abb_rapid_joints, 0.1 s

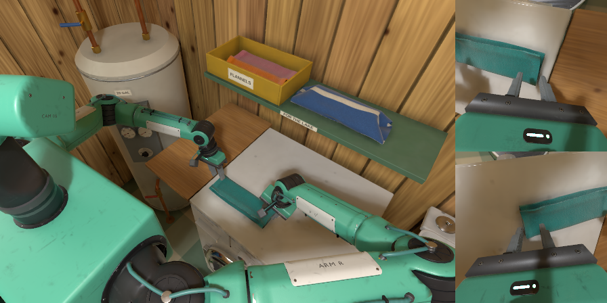R joints 94 53 -124 114 -95 48 -114, 495 -228 59, 3 25 -97, 11 96 25, 36. L joints 68 28 -88 101 75 -71 65, 530 19 61, -3 -26 -97, 12 96 -26, 36. Torso joints 728. Base. Camera 52 -377 899, 54 39 -75, 56 -83 -3
T_ROB_R: MoveAbsJ [93.9,53.0,-123.6,114.3,-94.8,48.0,-113.6], vmax, fine, tool0;
T_ROB_R: g_MoveTo 35.7;
T_ROB_L: MoveAbsJ [67.9,28.1,-88.2,100.6,75.1,-71.1,64.9], vmax, fine, tool0;
T_ROB_L: g_MoveTo 36.3;
Set_torso [727.8];
Set_base [0.0,0.0,0.0];

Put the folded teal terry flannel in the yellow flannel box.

T_ROB_R: MoveAbsJ [92.9,52.6,-123.7,113.5,-95.4,47.3,-113.6], vmax, fine, tool0;
T_ROB_L: MoveAbsJ [67.2,27.8,-88.5,100.0,74.5,-70.5,64.6], vmax, fine, tool0;
Set_base [0.0,-0.1,0.0];
